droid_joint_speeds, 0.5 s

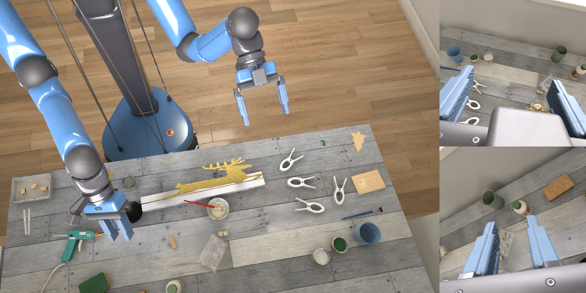R joints -26 53 49 -11 -62 -137, 795 88 415, 65 13 -74, -16 -94 -31, 36. L joints 38 27 119 23 -94 -21, 580 499 548, 81 14 -56, 12 -99 -9, 94. Torso joints 830. Camera 928 331 1233, -38 5 -92, 16 99 -1

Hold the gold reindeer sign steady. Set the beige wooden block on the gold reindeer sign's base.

[-0.15, 0.03, -0.09, -0.05, 0.30, -0.85, 0.62, -0.14, -0.14, 0.33, 0.12, 0.09, 0.25, 0.00, 0.000]
